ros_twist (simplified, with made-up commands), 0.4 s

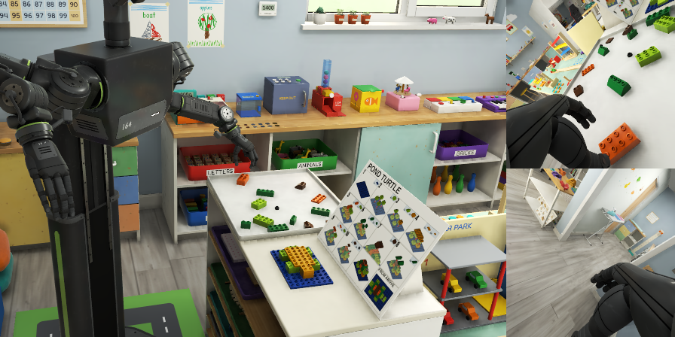R 276 -441 422, 0 0 -100, 92 -39 0, 81, tips 13 -10 103, 18 89 104, 3 90 105, -11 90 102, -24 88 86. L 94 631 76, 1 0 -100, -97 -23 -1, 45, tips 12 -11 105, 20 -69 106, 5 -68 105, -9 -34 56, -18 -33 50. Base. Camera 1013 -1094 910, -42 82 -40, 88 47 5

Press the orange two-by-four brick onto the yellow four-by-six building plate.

right_twist: {linear: {x: 0.000, y: -0.001, z: 0.000}, angular: {x: 0.00, y: 0.00, z: 0.00}}
right_gripper: {position: 0.081}
right_thumb: {thumb_x: 0.000, thumb_y: 0.000, thumb_z: 0.000}
right_index: {index_x: 0.000, index_y: 0.000, index_z: 0.000}
right_middle: {middle_x: 0.000, middle_y: 0.000, middle_z: 0.000}
right_ring: {ring_x: 0.000, ring_y: 0.000, ring_z: 0.000}
right_little: {little_x: 0.000, little_y: 0.000, little_z: 0.000}
left_twist: {linear: {x: 0.004, y: -0.009, z: -0.024}, angular: {x: 0.00, y: 0.00, z: 0.00}}
left_gripper: {position: 0.045}
left_thumb: {thumb_x: 0.000, thumb_y: 0.000, thumb_z: 0.000}
left_index: {index_x: 0.000, index_y: 0.000, index_z: 0.000}
left_middle: {middle_x: 0.000, middle_y: 0.000, middle_z: 0.000}
left_ring: {ring_x: 0.000, ring_y: 0.000, ring_z: 0.000}
left_little: {little_x: 0.000, little_y: 0.000, little_z: 0.000}
cmd_vel: {linear: {x: 0.000, y: 0.000}, angular: {z: 0.000}}
